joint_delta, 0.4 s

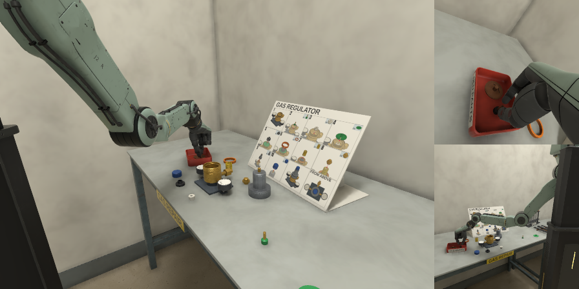R joints -75 30 63 -3 -53 4, 257 697 850, 2 6 -100, 31 95 6, 2, tips 19 42 148, 22 71 150, 8 53 77, -14 50 68. Torso joints 708. Base. Camera 365 -385 1235, -3 95 -31, 100 1 -6

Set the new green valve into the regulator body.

R518453684498360502505t500496500i499504500m500498509r500499510 B500500500
